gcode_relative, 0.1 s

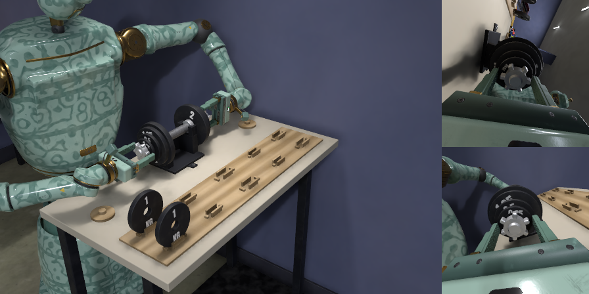R 371 63 90, -15 99 0, 98 15 -15, 70. L 324 358 89, 15 -99 -2, 11 0 99, 70. Base. Camera 1492 -661 809, -64 60 -48, 69 72 -2

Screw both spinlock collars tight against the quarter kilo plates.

T1 G91 G1 X0.5 Y-0.2 Z-0.1 A1.5 B-10.7 C-0.3 S69.6
T2 G91 G1 X-0.4 Y0.2 Z-0.3 A-1.8 B10.7 C0.0 S69.6
